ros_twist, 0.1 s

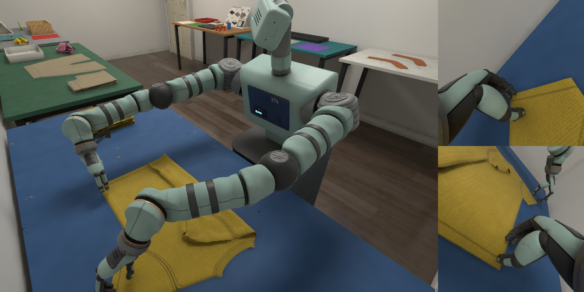R 699 -200 28, 0 0 -100, 15 99 0, 28, tips 12 19 105, 18 60 106, 3 60 105. L 777 138 27, 0 1 -100, -100 2 0, 27, tips 13 -19 105, 17 -59 105, 4 -59 105. Base. Camera 778 483 582, -53 -63 -57, -76 65 0

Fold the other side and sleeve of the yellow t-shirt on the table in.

right_twist: {linear: {x: 0.000, y: 0.000, z: 0.000}, angular: {x: 0.00, y: 0.00, z: 0.00}}
right_gripper: {position: 0.028}
right_thumb: {thumb_x: 0.000, thumb_y: 0.000, thumb_z: 0.000}
right_index: {index_x: 0.000, index_y: 0.000, index_z: 0.000}
right_middle: {middle_x: 0.000, middle_y: 0.000, middle_z: 0.000}
left_twist: {linear: {x: 0.000, y: 0.000, z: 0.000}, angular: {x: 0.00, y: 0.00, z: 0.00}}
left_gripper: {position: 0.027}
left_thumb: {thumb_x: 0.000, thumb_y: 0.000, thumb_z: 0.000}
left_index: {index_x: 0.000, index_y: 0.000, index_z: 0.000}
left_middle: {middle_x: 0.000, middle_y: 0.000, middle_z: 0.000}
cmd_vel: {linear: {x: 0.000, y: 0.000}, angular: {z: 0.00}}
